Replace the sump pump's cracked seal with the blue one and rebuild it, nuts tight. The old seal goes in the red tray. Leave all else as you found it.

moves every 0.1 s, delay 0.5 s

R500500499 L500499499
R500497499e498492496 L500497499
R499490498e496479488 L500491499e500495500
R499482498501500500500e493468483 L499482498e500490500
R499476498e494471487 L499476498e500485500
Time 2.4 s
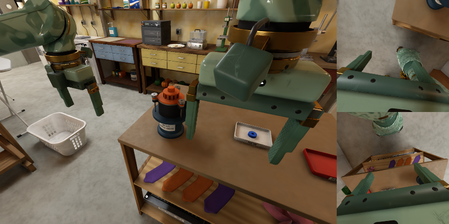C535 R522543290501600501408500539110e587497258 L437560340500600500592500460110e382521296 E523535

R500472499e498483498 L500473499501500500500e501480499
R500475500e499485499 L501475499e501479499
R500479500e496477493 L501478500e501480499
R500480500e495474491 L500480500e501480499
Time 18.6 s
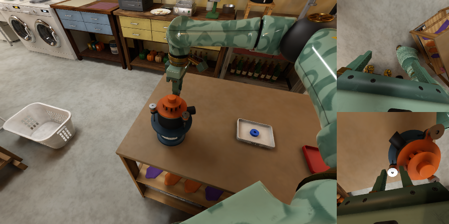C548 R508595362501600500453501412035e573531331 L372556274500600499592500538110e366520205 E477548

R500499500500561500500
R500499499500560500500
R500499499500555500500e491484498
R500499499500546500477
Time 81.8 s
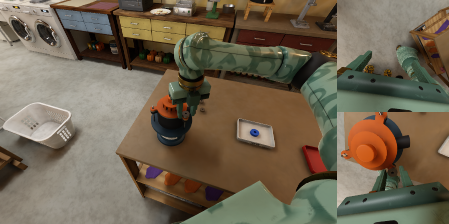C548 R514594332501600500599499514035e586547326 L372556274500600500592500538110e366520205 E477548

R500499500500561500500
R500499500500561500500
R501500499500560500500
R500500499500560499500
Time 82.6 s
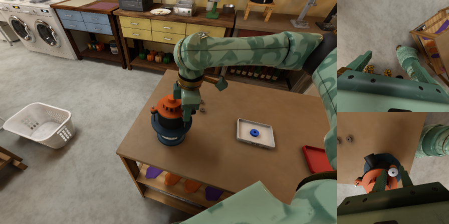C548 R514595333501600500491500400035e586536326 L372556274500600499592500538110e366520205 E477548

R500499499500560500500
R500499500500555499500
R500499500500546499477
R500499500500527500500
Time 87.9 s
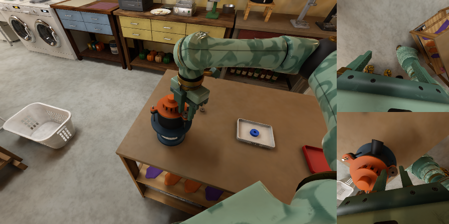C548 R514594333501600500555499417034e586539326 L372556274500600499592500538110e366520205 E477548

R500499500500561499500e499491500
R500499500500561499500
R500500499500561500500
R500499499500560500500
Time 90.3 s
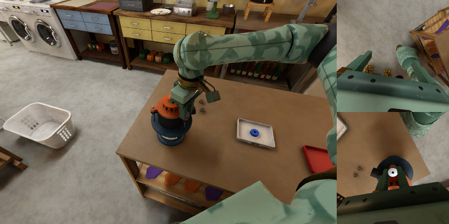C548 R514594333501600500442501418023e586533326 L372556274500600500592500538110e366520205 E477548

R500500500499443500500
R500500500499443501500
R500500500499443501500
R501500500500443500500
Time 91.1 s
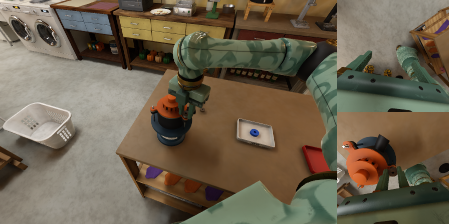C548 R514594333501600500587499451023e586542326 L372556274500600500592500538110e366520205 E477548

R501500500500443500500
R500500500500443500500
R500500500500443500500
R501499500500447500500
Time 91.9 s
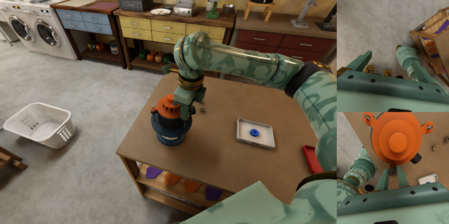C548 R514594333501600500538499592023e584554325 L372556274500600499592500538110e366520205 E477548

hold
hold
R501495500
R501491500500501500500
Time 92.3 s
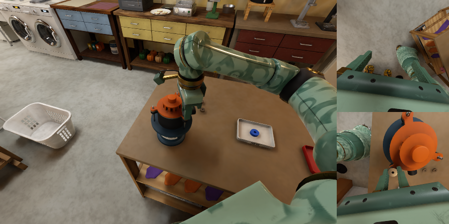C548 R514594333501600500486500599023e583557325 L372556274500600499592500538110e366520205 E477548

R501484500500506500500
R501480501500513500500e499484504
R501481504500527500500e501482503
R502485508500540500500
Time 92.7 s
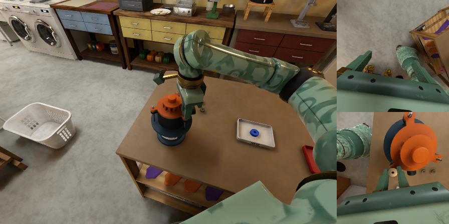C548 R514593333501600500482500598023e583557325 L372556274500600499592500538110e366520205 E477548

R504490514500549500500
R506495519500554500500
R508499525501556500500
R509501530501556500500
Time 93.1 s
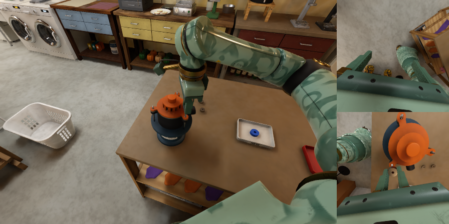C548 R514586333501600500497500600023e583552326 L372556274500600499592500538110e366520205 E477548

R511504534501555500500
R511507536500555500500
R511512538500556500500
R512516540501556500500
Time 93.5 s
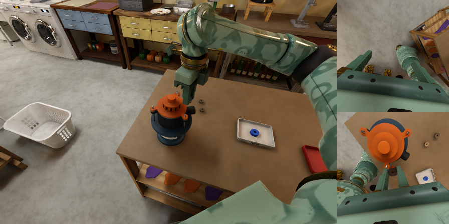C548 R516583340501600500565499576023e585544326 L372556274500600499592500538110e366520205 E477548

R512521540501555500500
R512526539501555500500
R511532537501555499500
R510537535501556499500
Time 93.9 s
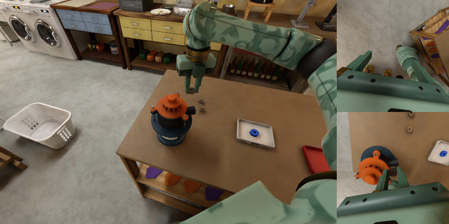C548 R521586355501600499600499504023e586540326 L372556274500600500592500538110e366520205 E477548

R509543531501556500500
R508548527501555500500
R506555521501554500500
R504558516501551500500
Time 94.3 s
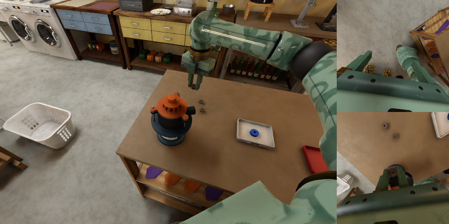C548 R526596372501600499571499430023e584542327 L372556274500600500592500538110e366520205 E477548

R502556511501543500500
R501550506501532500500
R500537501501519500500
R499524499500509500500
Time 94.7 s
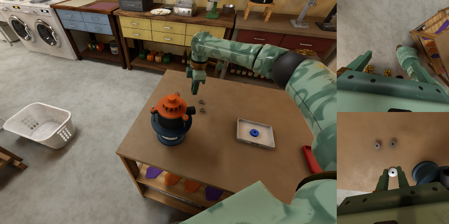C548 R530615384501600499497499400023e576548329 L372556274500600500592500538110e366520205 E477548

R499513499
R499507499
hold
hold
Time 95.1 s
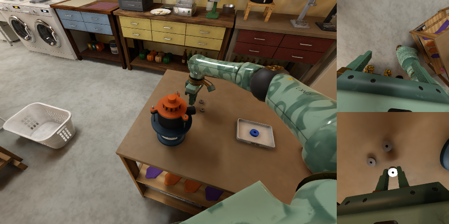C548 R531637388501600500443501418023e567558329 L372556274500600499592500538110e366520205 E477548

hold
R500502499500500500511
hold
hold
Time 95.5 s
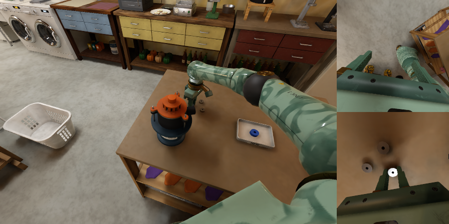C548 R531642389501600500439501421023e563562329 L372556274500600500592500538110e366520205 E477548

hold
R500497499
R500494500
R500486500500499501500
R500475499500498501500
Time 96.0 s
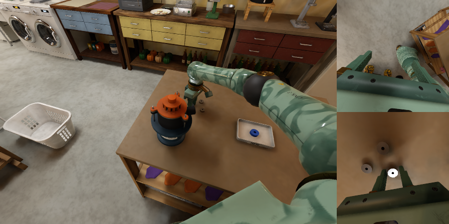C548 R531643388501600500439501421034e563562328 L372556274500600499592500538110e366520205 E477548

R499463497500495500512
R498452495500492500500
R495445492500488500500e519470503
R493442488499485500500
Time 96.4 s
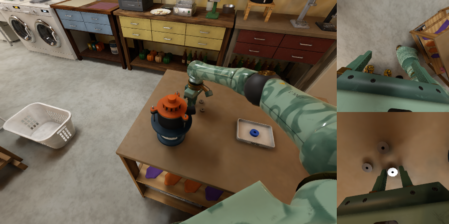C548 R531641388501600500439501420034e563562328 L372556274500600499592500538110e366520205 E477548

R490443482499483499500
R486445477499482500500
R482449472499481500500
R479453467499480500500
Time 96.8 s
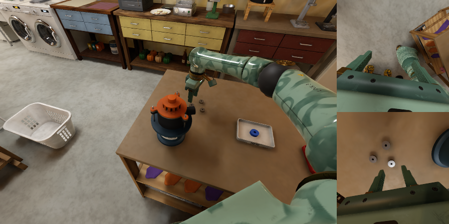C548 R530624387501600500447501415046e571555329 L372556274500600499592500538110e366520205 E477548

R476458463499479499500
R474462459499478500500
R472469456499476500500
R471476455499473500500
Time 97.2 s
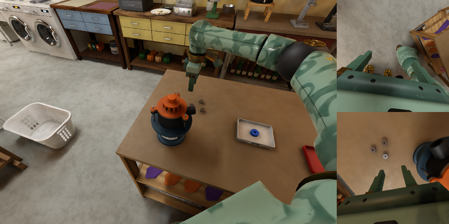C548 R525600380501600501469501405046e577543329 L372556274500600499592500538110e366520205 E477548

R473484458499471499500
R477492465499471500500
R484499476499476500500
R491502487499483500500
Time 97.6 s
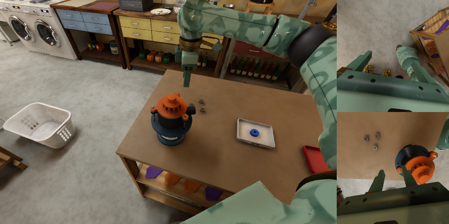C548 R515583364501600501500501400046e579534329 L372556274500600499592500538110e366520205 E477548

R496502494499490500500
hold
hold
hold
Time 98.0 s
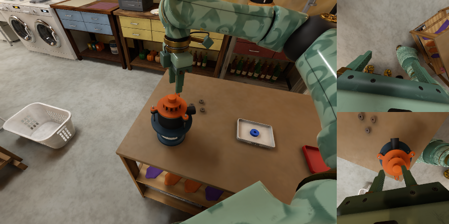C548 R504577348501600501539500408046e575531330 L372556274500600499592500538110e367520205 E477548

R500503499
R500508499
R500514500
R500518500501500500500
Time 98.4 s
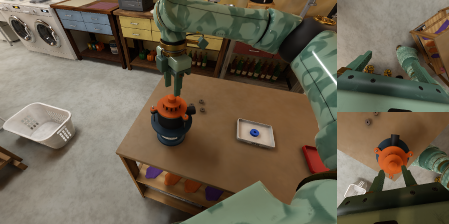C548 R503578346501600500551499414046e573532331 L372556274500600499592500538110e366520205 E477548

R500518500
R500515500
R500510500
R501506499
R501502499
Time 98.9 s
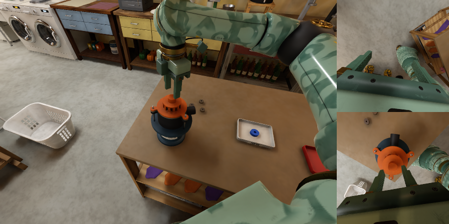C548 R502581346501600500550499414046e573534331 L372556274500600500592500538110e366520205 E477548

hold
R500499500500500500460
R500499500500500500460
R500499500500500500469
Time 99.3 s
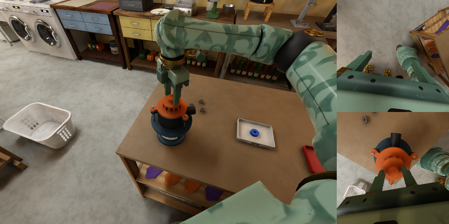C548 R502588346501600500550500414046e573538331 L372556274500600499592500538110e366520205 E477548

hold
hold
hold
R500498499
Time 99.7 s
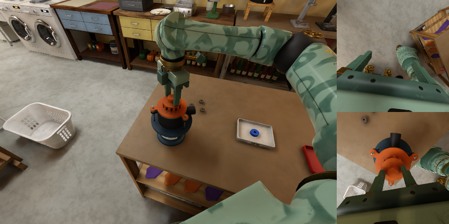C548 R503589346501600500550500414031e573538331 L372556274500600499592500538110e366520205 E477548

R500496499
R500493499
R500490499
R501488500
R501487500
R500489499
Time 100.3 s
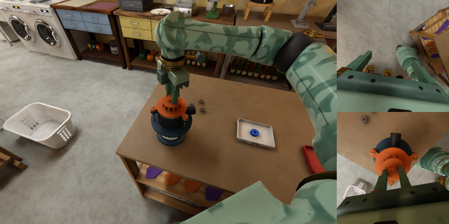C548 R502588346501600500550500414028e573538331 L372556274500600499592500538110e366520205 E477548

R500493499
R500496500
hold
hold
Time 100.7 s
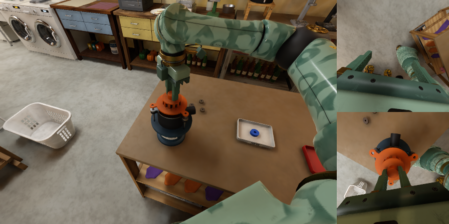C548 R502585346501600500550500414028e573536331 L372556274500600499592500538110e366520205 E477548

hold
R501497500
R503494501
R511490505
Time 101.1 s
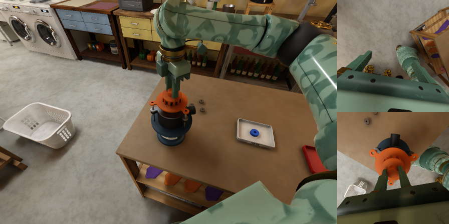C548 R502582346501600500550500414028e573534331 L372556274500600499592500538110e366520205 E477548

R520489511
R532491520
R542495526
R549500530
R551504531501500501500
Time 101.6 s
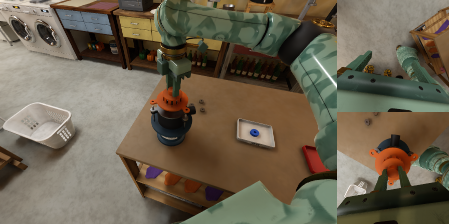C548 R503580346501600500550500414028e573533331 L372556274500600499592500538110e367520205 E477548

R551508531
R551511531
R550514531
R549517531
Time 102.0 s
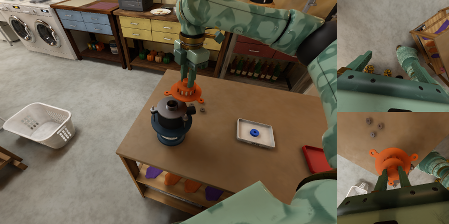C548 R518577356501600500550499414028e582533328 L372556274501600500592500538110e366520205 E477548

R548521530
R546526529
R543531528
R540535526502500500500
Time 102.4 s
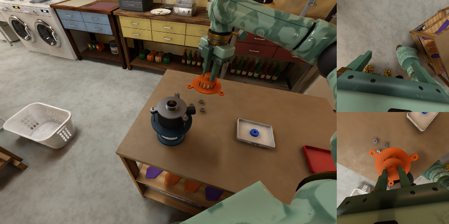C548 R540581369500600500551500414028e594537322 L372556274500600500592500538110e366520205 E477548

R536541524
R531546521
R524551517
R517554512
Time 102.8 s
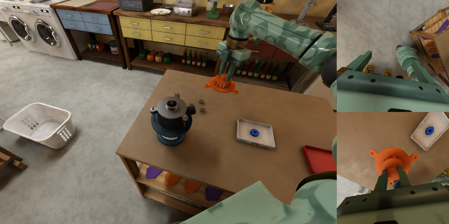C548 R560591381501600499551499414028e598542320 L372556274500600500592500538110e366520205 E477548

R510551508
R505544505
R501532502501501499500
R499521501
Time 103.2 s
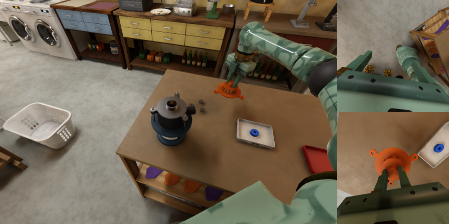C548 R575610390500600500551500414028e595549320 L372556274500600500592500538110e366520205 E477548

R498511500501500500500
R498505500
R499502500
hold
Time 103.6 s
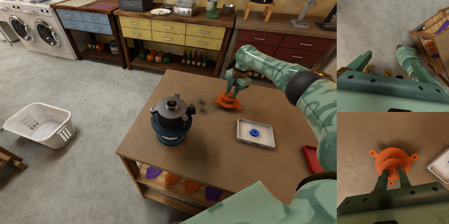C548 R580630393501600500551499414028e588558323 L372556274500600500592500538110e366520205 E477548

hold
R499502500501500501516
hold
hold
